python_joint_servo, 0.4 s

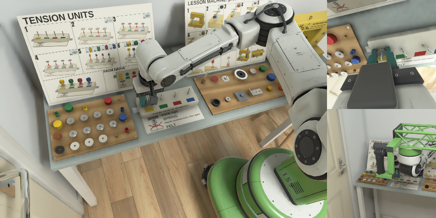R joints 110 90 -108 121 81 -74 99, 563 -396 34, 0 0 -100, -100 -5 0, 27. Torso joints 370. Base. Camera 722 42 704, -26 -49 -83, -95 30 12
arm.servo_j([1.926, 1.578, -1.888, 2.106, 1.415, -1.294, 1.722])
arm.gripper.move(0.027)
torso.move(0.370)
base.move(0.000, 0.000, 0.000)

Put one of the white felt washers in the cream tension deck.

arm.servo_j([1.926, 1.578, -1.888, 2.106, 1.415, -1.294, 1.725])
arm.gripper.move(0.042)
